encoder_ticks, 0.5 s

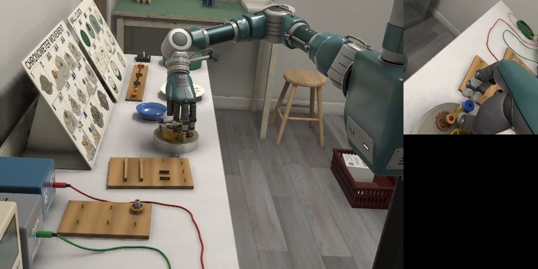R joints 110 75 -118 98 135 -72 -82, 442 -280 73, -1 7 -100, -7 99 7, 24, tips 15 27 125, 24 66 125, 6 66 125, -10 41 64, -22 40 58. Torso joints 642. Camera 600 920 623, -15 -89 -43, -99 13 8
3304,2900,706,3159,3589,1225,1110,24,15,27,125,24,66,125,6,66,125,-10,41,64,-22,40,58,642

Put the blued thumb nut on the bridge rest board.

3300,2894,706,3157,3591,1229,1111,11,15,34,125,24,60,125,6,60,125,-10,41,66,-21,39,59,642
